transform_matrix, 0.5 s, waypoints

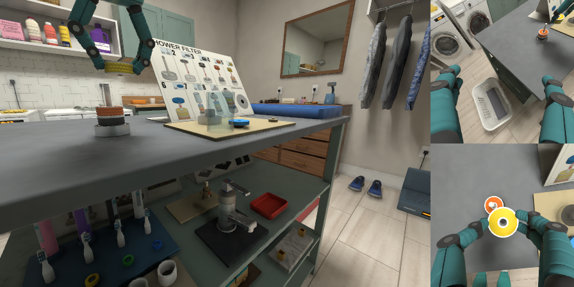R 554 -87 1018, 35 3 -94, 6 -100 0, 41, tips 0 -29 145, 12 28 146, -12 29 147. L 399 286 1136, 72 -33 -61, -55 -81 -21, 126, tips 0 75 145, 12 -74 147, -12 -74 147. Base. Head -33 15. Camera 173 -51 954, 81 -53 -26, -55 -84 0
right matrix: 0.934 0.059 0.351 0.554 0.053 -0.998 0.025 -0.087 0.352 -0.005 -0.936 1.018; gripper: 0.041; thumb: 0.000 -0.029 0.145; index: 0.012 0.028 0.146; middle: -0.012 0.029 0.147
left matrix: 0.420 -0.548 0.724 0.399 -0.487 -0.809 -0.330 0.286 0.766 -0.214 -0.606 1.136; gripper: 0.126; thumb: 0.000 0.075 0.145; index: 0.012 -0.074 0.147; middle: -0.012 -0.074 0.147
base: 0.000 0.000 0.000
head: -0.579 0.262

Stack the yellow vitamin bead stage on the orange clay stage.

right matrix: 0.935 0.056 0.349 0.584 0.053 -0.998 0.020 -0.063 0.350 -0.001 -0.937 1.008; gripper: 0.026; thumb: 0.000 -0.015 0.141; index: 0.012 0.018 0.144; middle: -0.012 0.018 0.144
left matrix: 0.420 -0.548 0.723 0.399 -0.488 -0.808 -0.329 0.287 0.765 -0.215 -0.607 1.136
head: -0.576 0.262
